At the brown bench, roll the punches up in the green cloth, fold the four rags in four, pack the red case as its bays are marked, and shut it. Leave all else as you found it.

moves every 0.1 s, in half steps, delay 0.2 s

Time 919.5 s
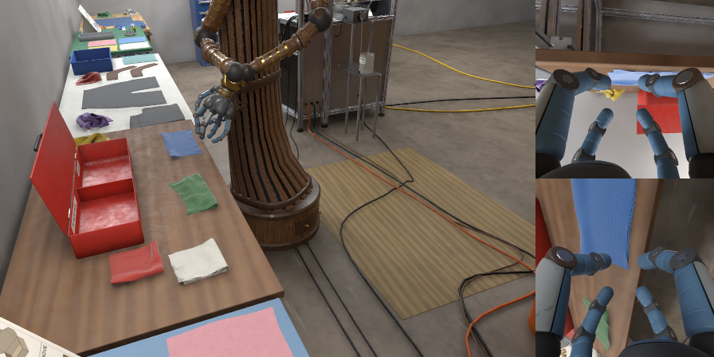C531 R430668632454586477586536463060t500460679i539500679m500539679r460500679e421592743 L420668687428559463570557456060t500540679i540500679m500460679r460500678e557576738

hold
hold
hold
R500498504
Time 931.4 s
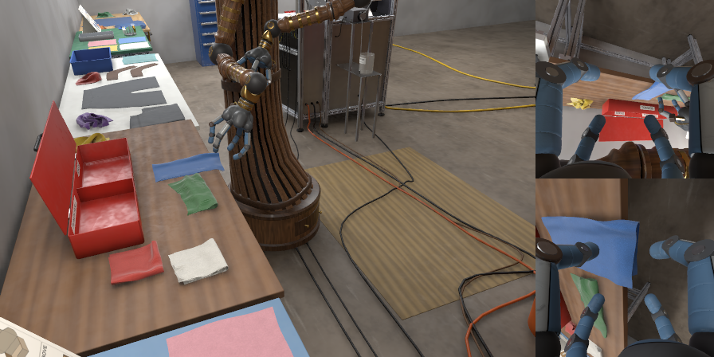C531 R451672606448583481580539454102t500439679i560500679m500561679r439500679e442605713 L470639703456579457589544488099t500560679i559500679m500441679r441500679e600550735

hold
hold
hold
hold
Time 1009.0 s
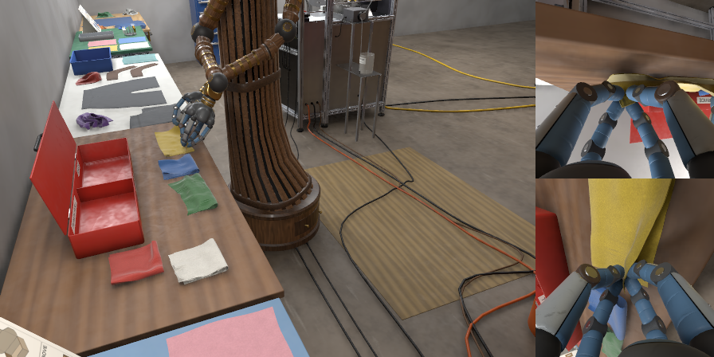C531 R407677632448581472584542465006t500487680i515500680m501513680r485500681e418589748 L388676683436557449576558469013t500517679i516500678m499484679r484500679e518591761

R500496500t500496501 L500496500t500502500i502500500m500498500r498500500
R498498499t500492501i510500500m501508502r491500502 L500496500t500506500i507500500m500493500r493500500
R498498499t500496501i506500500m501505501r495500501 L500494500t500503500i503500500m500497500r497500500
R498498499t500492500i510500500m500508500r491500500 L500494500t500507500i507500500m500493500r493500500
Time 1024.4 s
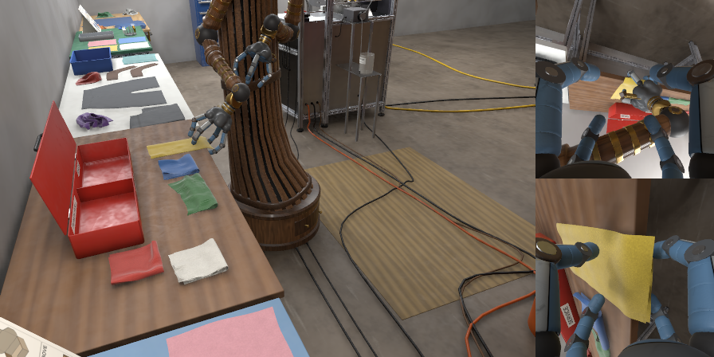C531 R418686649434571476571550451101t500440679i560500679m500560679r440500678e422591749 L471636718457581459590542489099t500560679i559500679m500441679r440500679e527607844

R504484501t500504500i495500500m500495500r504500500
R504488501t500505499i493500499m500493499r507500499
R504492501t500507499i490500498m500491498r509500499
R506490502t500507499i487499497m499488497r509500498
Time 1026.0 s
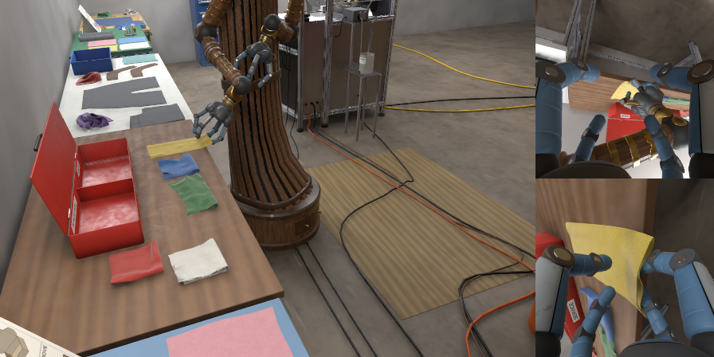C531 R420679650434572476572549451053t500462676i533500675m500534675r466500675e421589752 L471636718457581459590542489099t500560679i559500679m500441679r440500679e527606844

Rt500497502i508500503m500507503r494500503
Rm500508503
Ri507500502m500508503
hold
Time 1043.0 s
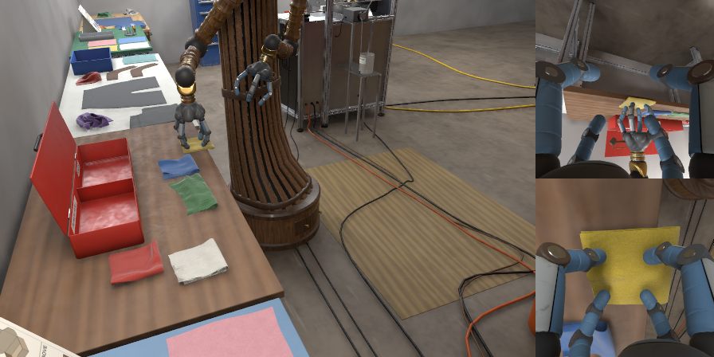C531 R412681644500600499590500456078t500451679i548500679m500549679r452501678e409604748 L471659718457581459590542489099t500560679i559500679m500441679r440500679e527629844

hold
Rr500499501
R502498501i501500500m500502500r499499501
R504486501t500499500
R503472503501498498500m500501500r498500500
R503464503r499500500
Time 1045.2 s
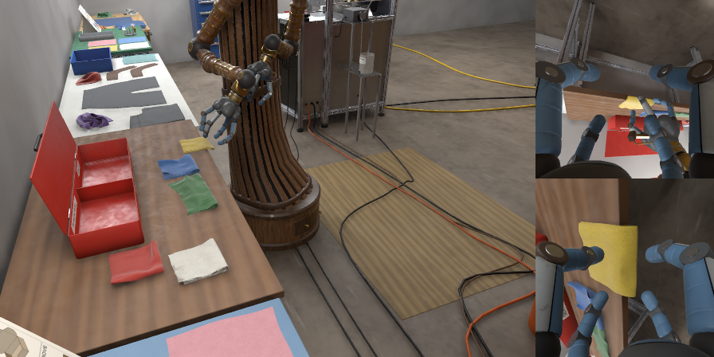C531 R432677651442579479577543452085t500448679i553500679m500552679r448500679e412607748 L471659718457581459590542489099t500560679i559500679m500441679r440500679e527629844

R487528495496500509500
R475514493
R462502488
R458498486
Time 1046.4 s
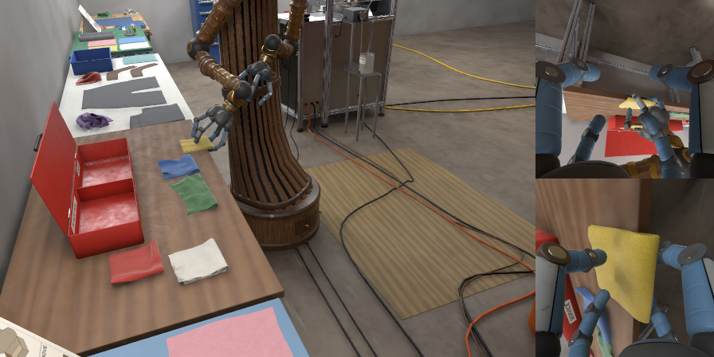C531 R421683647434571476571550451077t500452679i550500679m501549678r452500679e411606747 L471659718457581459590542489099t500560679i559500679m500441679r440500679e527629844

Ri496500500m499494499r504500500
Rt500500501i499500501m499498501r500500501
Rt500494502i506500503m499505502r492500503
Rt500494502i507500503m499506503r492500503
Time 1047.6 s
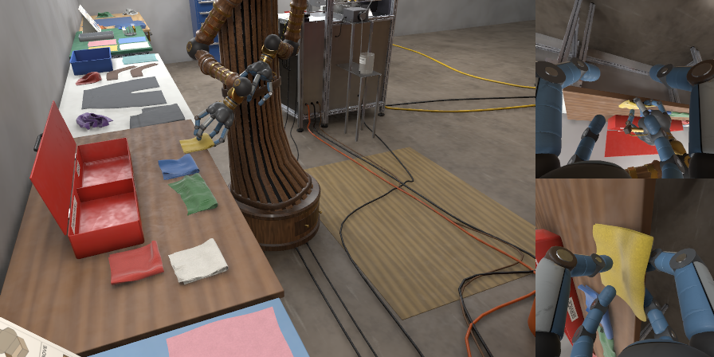C531 R422680647435572476572549451052t500463677i535500676m501535676r467500676e410606747 L471659718457581459590542489099t500560679i559500679m500441679r440500679e527629844

R504496501t500498502i502500502m500503502r498500502
R503496503t500500502i501500502m500501502r500500502
R505496504t500504502i500500502m500497502r500500502
R506496502t500504501i497500501m500498501r503500501
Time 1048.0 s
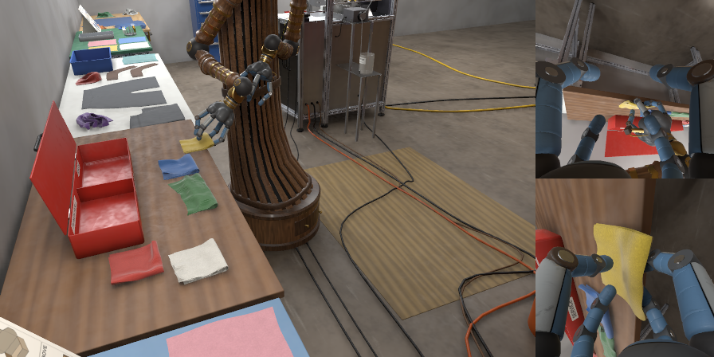C531 R422679647435572476572549451052t500463678i534500677m500535677r467500677e410606747 L471659718457581459590542489099t500560679i559500679m500441679r440500679e527629844

Rt500505500i496500500m500496500r504500500
R502498501t500506500i495500500m500496500r505500500
R502498501501500498500i495500500m500496500r505500500
Rt500505500i496500500m500496500r505500500
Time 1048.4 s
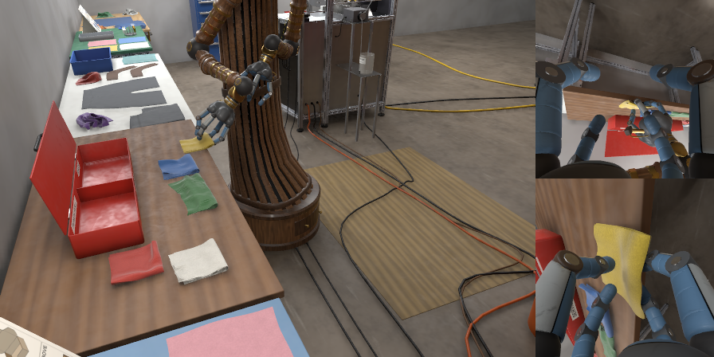C531 R423679648434572476572549451044t500468679i532500679m500532679r469500679e411606747 L471659718457581459590542489099t500560679i559500679m500441679r440500679e527629844

R501500503t500505500i495500500m500495500r505500500
Rt500505500i495500500r505500500
R504500501501500498500t500505500i495500500m500495500r505500500
Rt500505500i495500500m500495500r505500500
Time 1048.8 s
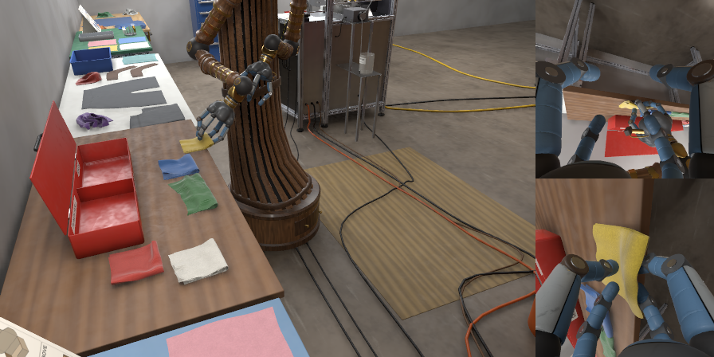C531 R423679648435572477572549451032t500475679i527500679m500527679r475500679e410606747 L471659718457581459590542489099t500560679i559500679m500441679r440500679e527629844

Rt500506500i495500500m500495500r505500500
R502500501t500504500i495500500m500495500r505500500
Rt500504500i494500500m500495500r505500500
R502500501501500498500i494500500m500495500
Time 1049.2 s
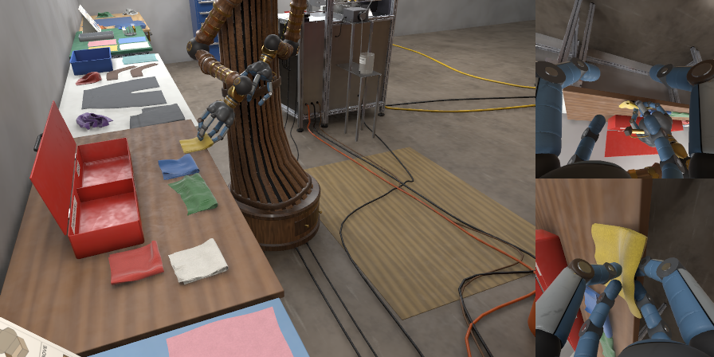C531 R423679648436573477573548451020t500482679i521500679m500522679r481500679e411606747 L471659718457581459590542489099t500560679i559500679m500441679r440500679e527629844

Rt500504500i494500500m500494500r505500500
R503500503i495500499m500494499
Rt500506499i493500499m500494499r506500499
Rt500507499i492499499m500493499r507500499
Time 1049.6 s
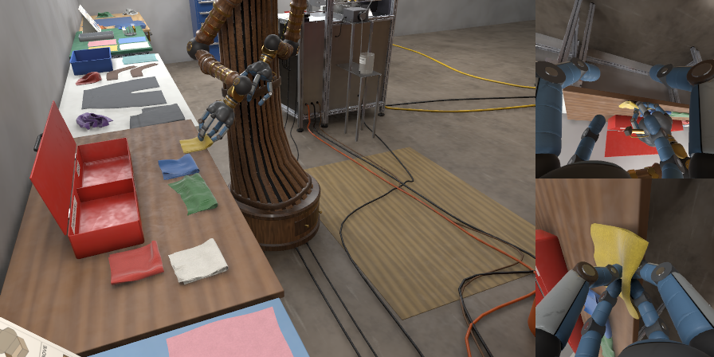C531 R423679648437574477573548451012t500485680i516500680m500517680r485500680e411606747 L471659718457581459590542489099t500560679i559500679m500441679r440500679e527629844

R502500501501500498500t500507499i494499498r508501499
Rt500505498i496499497m499492498r510501500
Rt500505497i492499496m499494497r510501499
Rt500509495i485498493m498487493r512501492
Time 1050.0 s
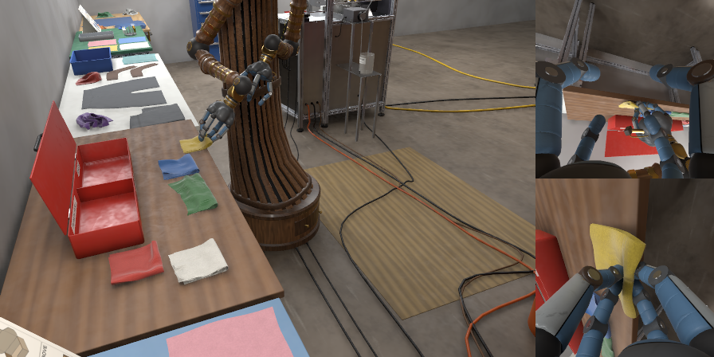C531 R423680648437574477573547451008t500488681i515502682m502515681r487499682e411606748 L471659718457581459590542489099t500560679i559500679m500441679r440500679e527629844

Rt500513493i479498490m498482489r517502487
Rt500516491i476498487m498478487r521502484
Ri476497486
Rm498479488r522502486
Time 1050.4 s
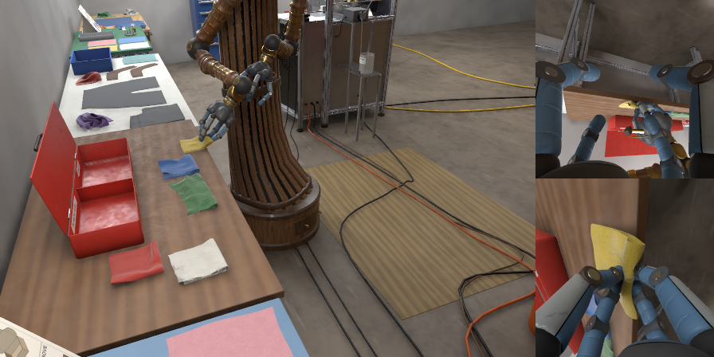C531 R423680648437574477574547452005t500489680i514503681m502513680r489498682e411606748 L471659718457581459590542489099t500560679i559500679m500441679r440500679e527629844

Rt500516491
R502498501i476496486m498478487r523502486
R498480499500500494500
R494454498504500484500
R490438498508500479500r523502485
R490436498508500478500
R488438493508500479500
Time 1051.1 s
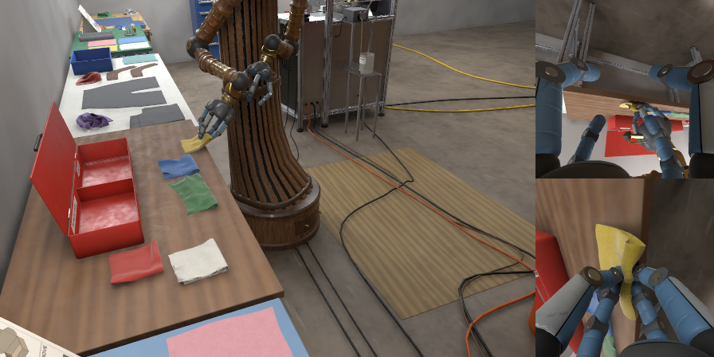C531 R423675648441578478576544452004t500490680i513504681m502513680r489498681e409604749 L471659718457581459590542489099t500560679i559500679m500441679r440500679e527629844

R481440487507500481500
R478440485507500481500
R478440485508500479500e490496488
R478440485508500479500
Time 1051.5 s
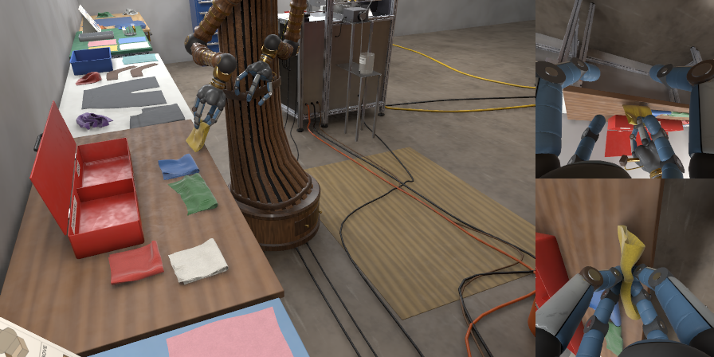C531 R420662646455588483582534455004t500490680i513504681m502513680r489498681e407602751 L471659718457581459590542489099t500560679i559500679m500441679r440500679e527629844

R477440483507500481500
R473450475504510484500e495508462
R467466462500522487500e478496445
R464474453500528489500e457476437
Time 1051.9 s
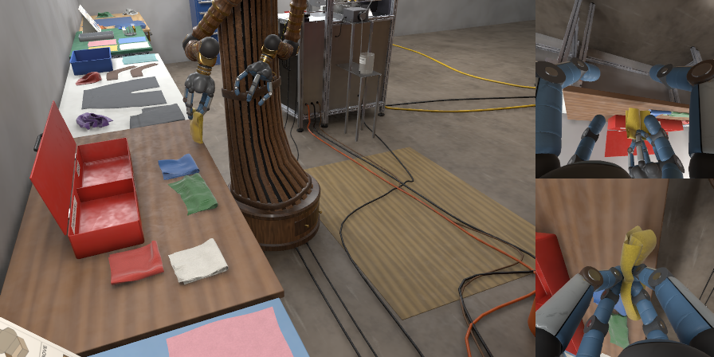C531 R415649643469594489587523456004t500490680i513504681m502513680r489498681e406601748 L471659718457581459590542489099t500560679i559500679m500441679r440500679e527629844

R461472449499528491500e455470436
R461472451499528491500e459468440
R464472453499530491500e463468444
R462470452499530491500e478482445
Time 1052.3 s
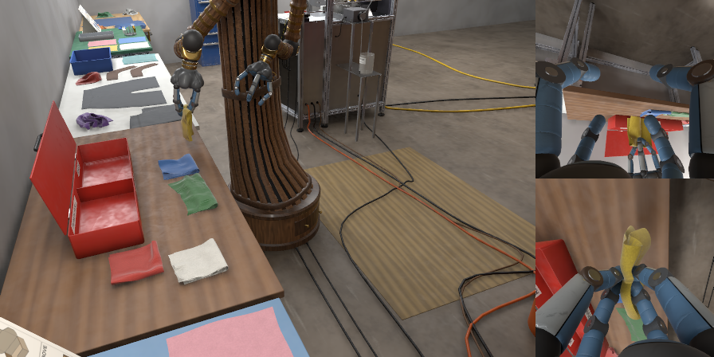C531 R407643633476597494579516441004t500490680i513504681m502513680r489498681e399598735 L471659718457581459590542489099t500560679i559500679m500441679r440500679e527629844

R464472453498528489500e491494445
R464474453498528489500e489492449
R462472452499530491500e473466452
R462472454499530491500e471458453
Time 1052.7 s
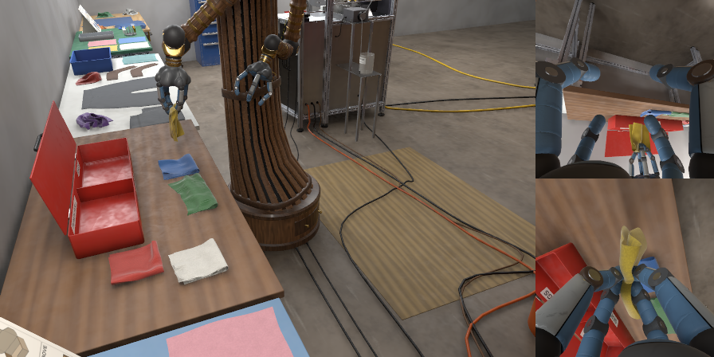C531 R400637624483598499567511426004t500490680i513504681m502513680r489498681e393594723 L471659718457581459590542489099t500560679i559500679m500441679r440500679e527629844

R460470453497528490500
R462472454497528490500
R464472453499530491500
R459480449496530492500
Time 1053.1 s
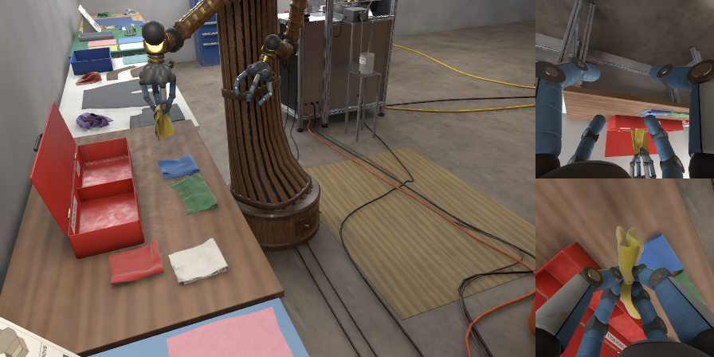C531 R390631612492600501547505412004t500490680i513504681m502513680r489498681e388587712 L471659718457581459590542489099t500560679i559500679m500441679r440500679e527629844

R452490446493532495500
R448498444493534497500
R448500444493534497500
R448498444493534497500
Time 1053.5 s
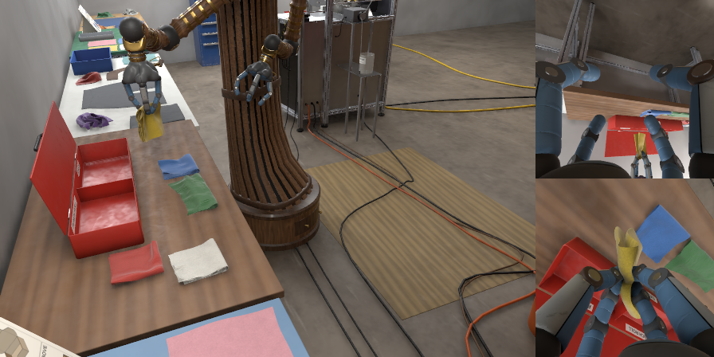C531 R381627600499600501526501403004t500489680i513504681m502513680r489498681e387583701 L471659718457581459590542489099t500560679i559500679m500441679r440500679e527629845

R449498442493534497500e504484450
R449498442493534497500e512492445
R451498443493534497500e513490443
R448498444493534497500
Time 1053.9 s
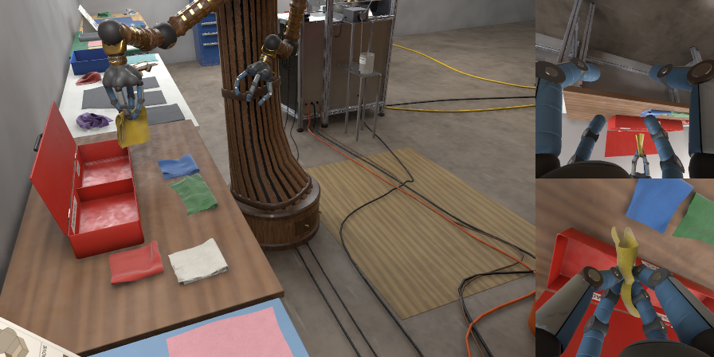C531 R369627588503600496500496400004t500489680i513504681m501513680r489498681e387578690 L471659718457581459590542489099t500560679i559500679m500441679r440500679e527629845

R448498444493534497500
R448498444493534497500
R448498444492534499500
R464510454492524499500
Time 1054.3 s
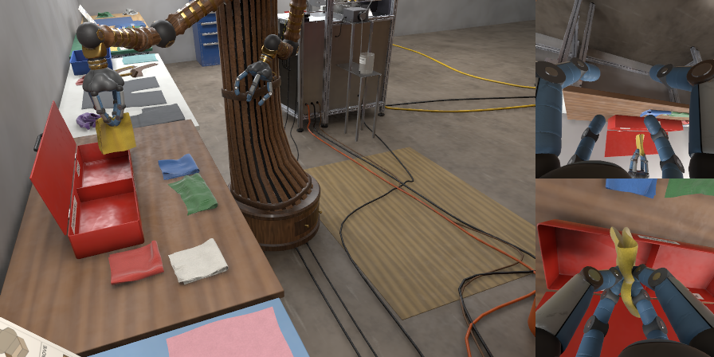C531 R358627575506599491474493404004t500489680i513504681m501513680r489498681e389573678 L471659718457581459590542489099t500560679i559500679m500441679r440500679e527629845

R483524470491510501500
R495534479491502501500
R496536482493500502500
R498536482494500500500
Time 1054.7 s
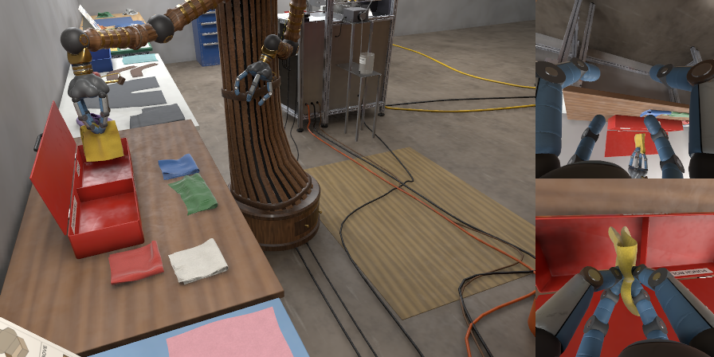C531 R350630564507599486457490410004t500489680i513504681m501513680r489498681e390568668 L471659718457581459590542489099t500560679i559500679m500441679r440500679e527629845

R498536482492500499500
R498536482492500499500
R501534481492500499500
R500522487
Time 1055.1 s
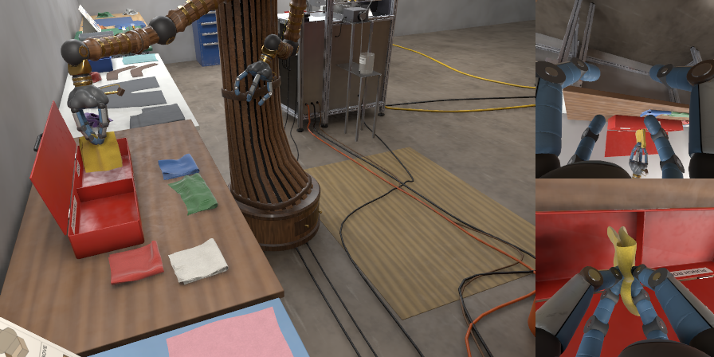C531 R349638559508598481457486411004t500489680i513504681m501513680r489498681e393569665 L471659718457581459590542489099t500560679i559500679m500441679r440500679e527629845

R500508496
hold
R503496503
hold
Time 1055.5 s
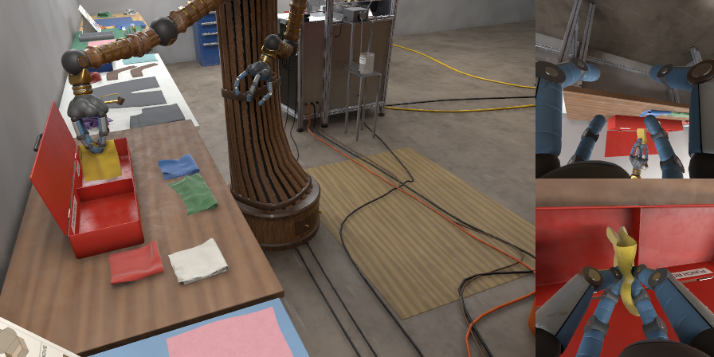C531 R348644556509597478457483411004t500489680i513504681m501513680r489498681e395569663 L471659718457581459590542489099t500560679i559500679m500441679r440500679e527629845

hold
hold
hold
hold
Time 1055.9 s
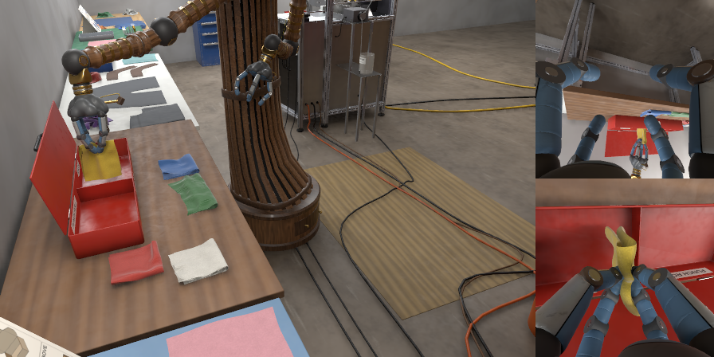C531 R348644556508597477457483411004t500489680i513504681m501513680r489498681e395569663 L471659718457581459590542489099t500560679i559500679m500441679r440500679e527629845

hold
hold
hold
hold
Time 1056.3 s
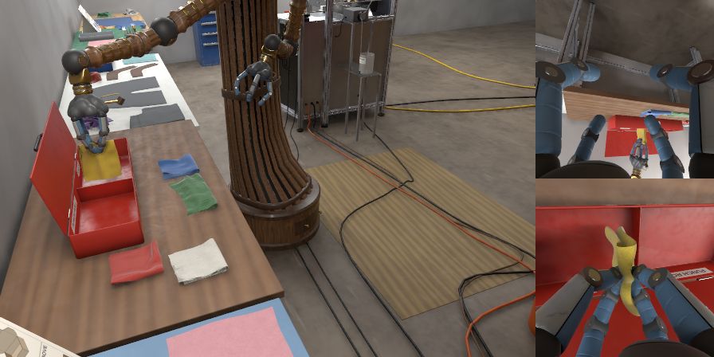C531 R348644556508597477457483411004t500489680i513504681m501513680r489498681e395569663 L471659718457581459590542489099t500560679i559500679m500441679r440500679e527629845

hold
hold
R504510495496500499500
R505524491493500497500
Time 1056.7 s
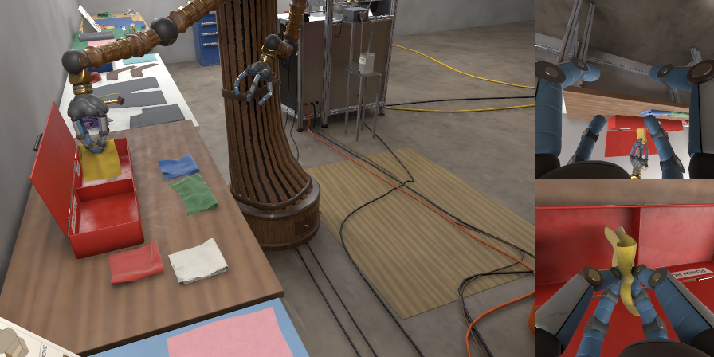C531 R348644556508597477457483411004t500489680i513504681m501513680r489498681e395569663 L471659718457581459590542489099t500560679i559500679m500441679r440500679e527629845

R508530490491500496500
R508528490491500496500
R507528492491500496500
R507528494490502498500
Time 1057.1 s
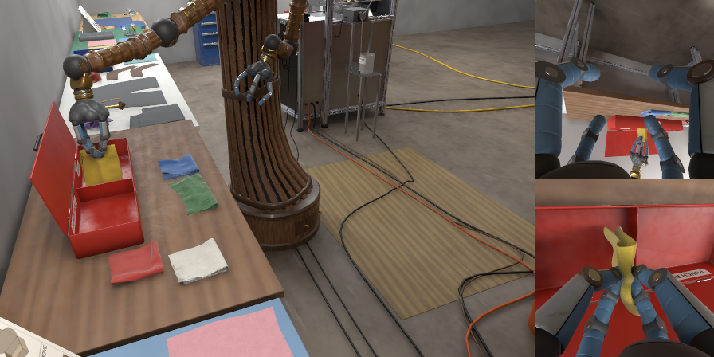C531 R349648554510596473457480412004t500489680i513504681m501513680r489498681e396571662 L471659718457581459590542489099t500560679i559500679m500441679r440500679e527629845

R503526503490502498500
R498522512489500496500
R495520519489500496500
R496522522488500498500
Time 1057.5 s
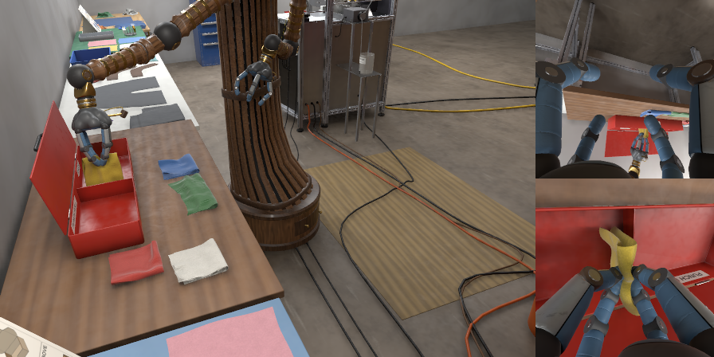C531 R350655552512594467456475414004t500489680i513504681m501513680r489498681e397574663 L471659718457581459590542489099t500560679i559500679m500441679r440500679e527629845

R495520526488500498500
R493518531489500496500
R490516533489500496500
R491516531489500496500e493512531
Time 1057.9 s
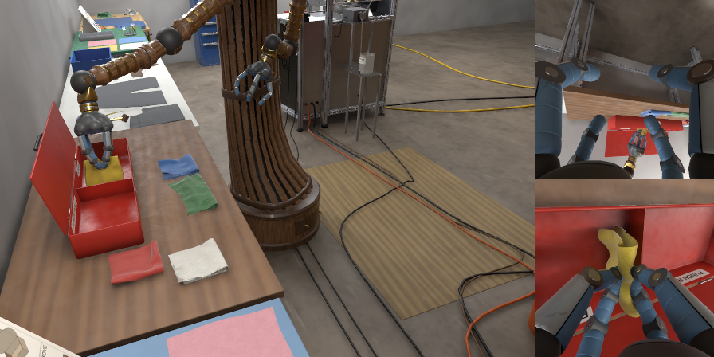C531 R348660556515590459455469416004t500489680i513504681m501513680r489498681e397581670 L471659718457581459590542489099t500560679i559500679m500441679r440500679e527629845

R497508520
hold
hold
hold
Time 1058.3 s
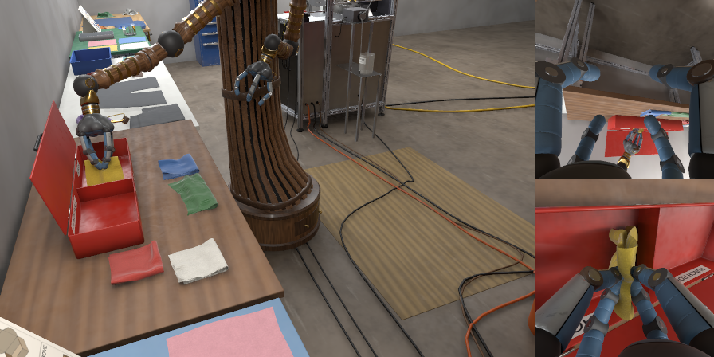C531 R346663562517586453454464419004t500489680i512504681m501513680r489498681e396585678 L471659718457581459590542489099t500560679i559500679m500441679r440500679e527629845

hold
hold
R498492512
R497486520
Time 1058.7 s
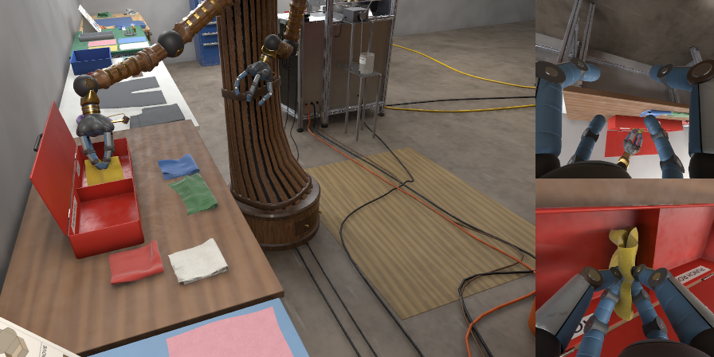C531 R346663562517587453454465418004t500489680i512504681m501513680r489498681e396585678 L471659718457581459590542489099t500560679i559500679m500441679r440500679e527629845

R495484524
R495486524
R492492527
R492498527
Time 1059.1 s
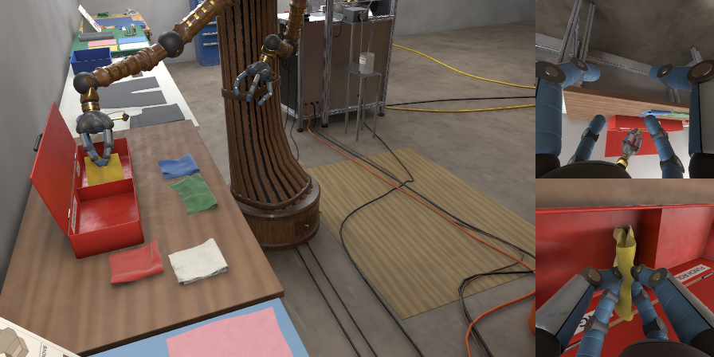C531 R345661565517587453454465418004t500489680i512504681m501513680r489498681e395586682 L471659718457581459590542489099t500560679i559500679m500441679r440500679e527629845

R491500529
R494500528
R497498518
hold
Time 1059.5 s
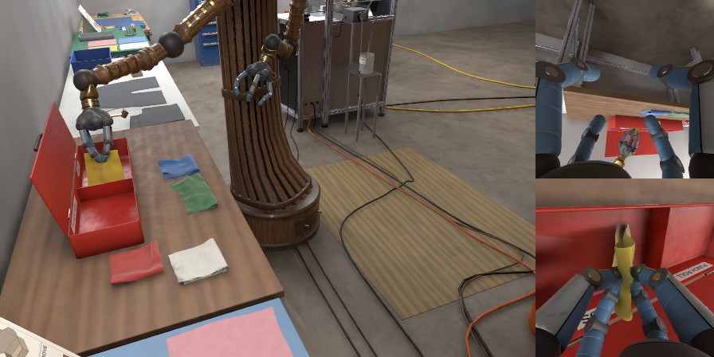C531 R343661571517587453454465418004t500489680i512504681m501513680r489498681e394587687 L471659718457581459590542489099t500560679i559500679m500441679r440500679e527629845

hold
hold
hold
R499508515502500501500
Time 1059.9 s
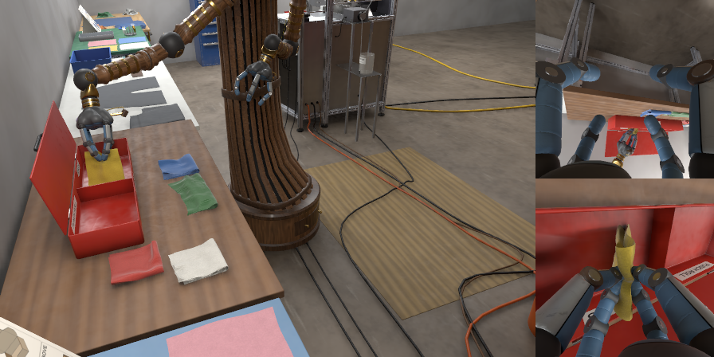C531 R342661573517586453454465418004t500489680i512504681m501513680r489498681e394588688 L471659718457581459590542489099t500560679i559500679m500441679r440500679e527629845

R495520526504500501500
R493526531504500501500
R491524529504500501500
R493524523506500502500
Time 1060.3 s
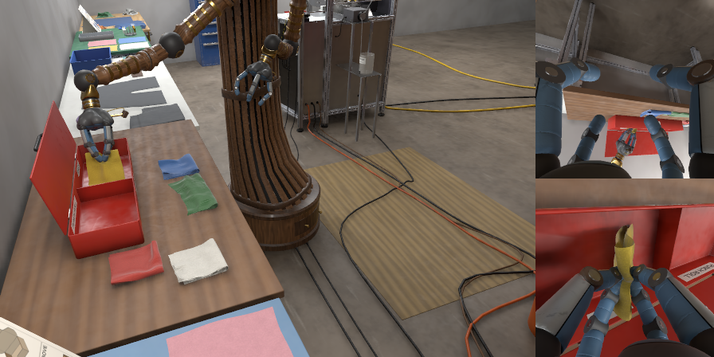C531 R341663576517587454454466418004t500489680i512504681m501513680r489498681e394588689 L471659718457581459590542489099t500560679i559500679m500441679r440500679e527629845

R496524516507500503500
R499524515507500503500
R499524515507500505500
R498526516507500505500
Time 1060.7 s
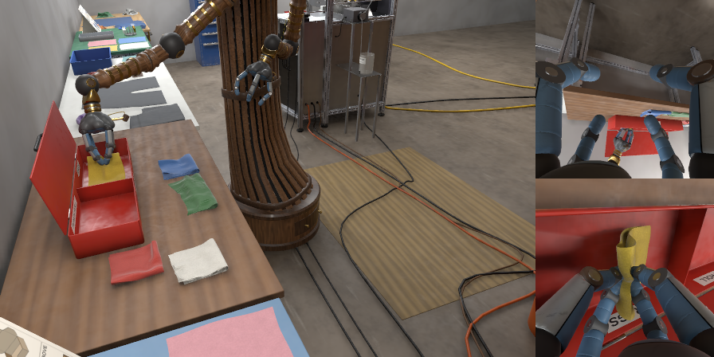C531 R339669581516589458455468417004t500489680i512504681m501513680r489498681e394589690 L471659718457581459590542489099t500560679i559500679m500441679r440500679e527629845

R497522514507500503500
R499512508
hold
hold
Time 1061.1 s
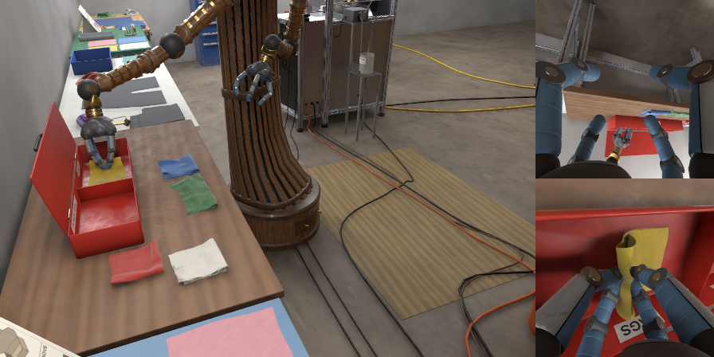C531 R338675584514592462456472415004t500489680i512504681m501513680r489498681e394588689 L471659718457581459590542489099t500560679i559500679m500441679r440500679e527629845

hold
hold
R503498503504500501500r523502486
R502498505507500503500t500512493i482496489m499483490r518502489
R500498504507500505500t500501497i495496495m499495496r504502495
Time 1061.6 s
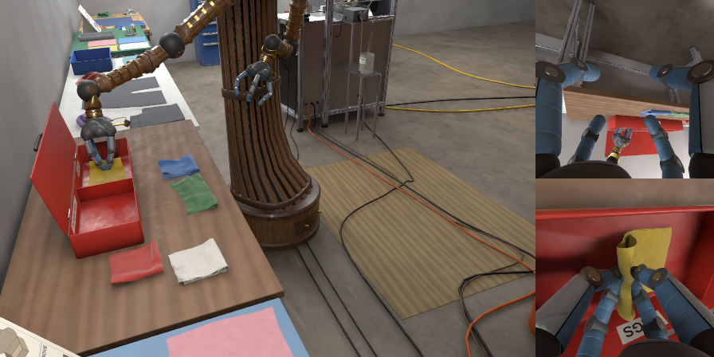C531 R338676584514592463456473415004t500489680i512504681m501513680r489498681e394588688 L471659718457581459590542489099t500560679i559500679m500441679r440500679e527629845

R500498504507500505500t500500498i498496497m499497498r501502497
R502498507507500503500t500494499i504496498m499504499r495502498
R502498507509500504500t500498499i501495499m499501499r498503498
R502498507509500504500t500493499i506496499m499506499r493503498
